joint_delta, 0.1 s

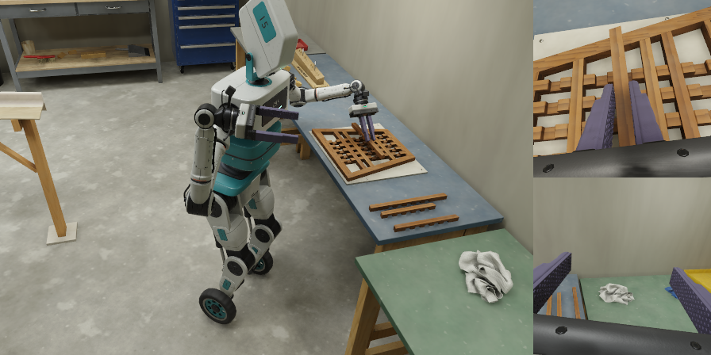R joints 33 56 46 128 -87 89 11, 391 -354 492, 90 43 -7, 43 -90 -1, 128. L joints -13 50 34 104 -90 81 -49, 437 423 77, 54 -50 -68, -68 -73 0, 19. Torso joints 384. Base. Camera 857 -1404 1130, -38 72 -58, 87 49 4

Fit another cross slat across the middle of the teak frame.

R500500501501500501500500 L496492492484504501464481
